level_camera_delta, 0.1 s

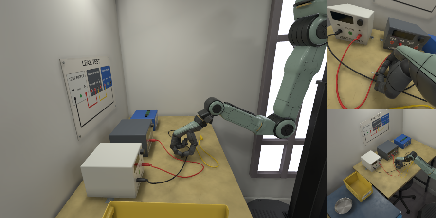R 59 444 663, -12 93 -34, -94 0 33, 0, tips 24 38 129, 25 62 132, 8 53 80, -13 49 72. Camera 457, -2 32 95, 100 5 0

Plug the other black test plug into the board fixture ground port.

R501492501500500500499t500510496i503489493m500500497r500501497
